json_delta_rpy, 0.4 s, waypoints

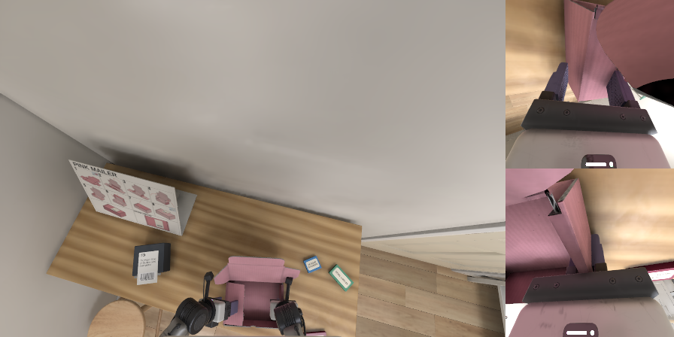R 18 -110 20, 0 0 -100, -5 -100 0, 9. L 30 95 79, -3 -50 -86, -4 -86 50, 65. Base. Head 0 69. Camera 216 0 977, 36 0 -93, 0 -100 0

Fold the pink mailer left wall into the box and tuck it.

{"right": {"position": {"x": 0.2, "y": 1.5, "z": 0.0}, "rotation": {"roll": 0.2, "pitch": 0.2, "yaw": -0.1}, "grip": 0.08}, "left": {"position": {"x": -0.8, "y": -7.9, "z": -20.4}, "rotation": {"roll": 7.8, "pitch": -0.5, "yaw": -0.1}}, "base": {"forward": 0.0, "left": -0.1, "turn_left": 0.0}, "head": {"pan": -0.1, "tilt": 0.0}}
